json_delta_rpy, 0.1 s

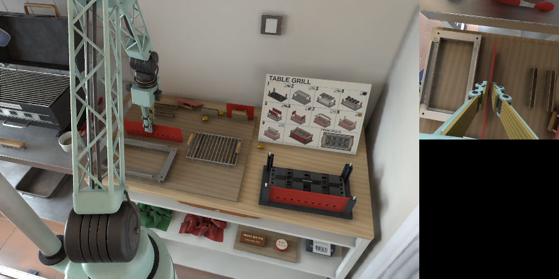R 623 310 86, -7 11 -99, 98 17 -5, 14. Base. Camera -176 -402 1054, 61 32 -72, 41 -91 -5

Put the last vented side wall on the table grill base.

{"arm": {"position": {"x": 1.2, "y": -3.4, "z": 0.9}, "rotation": {"roll": -1.3, "pitch": -0.8, "yaw": 0.0}}}
